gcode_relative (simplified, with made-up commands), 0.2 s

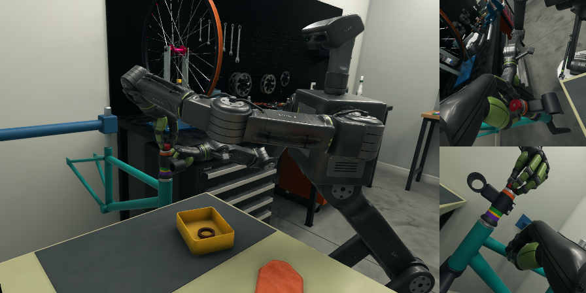R 526 -94 18, 63 36 -69, 61 33 72, 0, tips 14 41 124, 21 51 126, 4 50 125, -12 51 122, -28 53 109. L 526 -5 145, 1 0 -100, 53 85 0, 19, tips 18 -30 124, 25 -63 125, 7 -64 125, -10 -43 56, -22 -42 51. Base. Camera 414 896 414, -6 -96 -28, -100 5 6

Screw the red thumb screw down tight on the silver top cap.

T1 G91 G1 X-0.3 Y-0.5 Z0.1
T2 G91 G1 X0.9 Y0.7 Z0.0 A0.4 B-0.1 C-10.6 S3.6
T2 M100 (thumb) -2.0 1.0 -0.4
